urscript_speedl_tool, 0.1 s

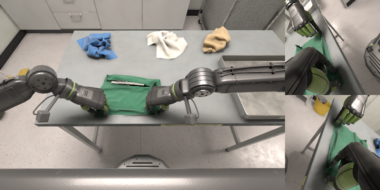R 48 493 234, -3 100 2, -98 -3 17, 10, tips 15 29 124, 15 63 125, 7 44 74, -10 41 66, -22 39 60. L -164 493 225, 3 100 0, -100 3 0, 9, tips 15 -29 124, 16 -63 125, 6 -44 74, -10 -40 66, -21 -40 59. Base. Head 0 58. Camera 1328, 0 85 53, 100 0 0

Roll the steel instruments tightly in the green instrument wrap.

speedl(in_tool([-0.001, 0.005, 0.000, 0.00, 0.00, 0.00]), a=5) # right
rq_move(246) # right
set_thumb([0.000, 0.000, 0.000]) # right
set_index([0.000, -0.010, 0.000]) # right
set_middle([0.000, 0.000, 0.000]) # right
set_ring([0.000, 0.000, 0.000]) # right
set_little([0.000, 0.000, 0.000]) # right
speedl(in_tool([-0.003, -0.007, 0.001, 0.00, 0.00, 0.00]), a=5) # left
rq_move(245) # left
set_thumb([0.000, 0.000, 0.000]) # left
set_index([0.000, 0.000, 0.000]) # left
set_middle([0.000, 0.000, 0.000]) # left
set_ring([0.000, 0.000, 0.000]) # left
set_little([0.000, 0.000, 0.000]) # left
set_base([0.000, 0.000, 0.00])
set_head([0.00, 0.00])
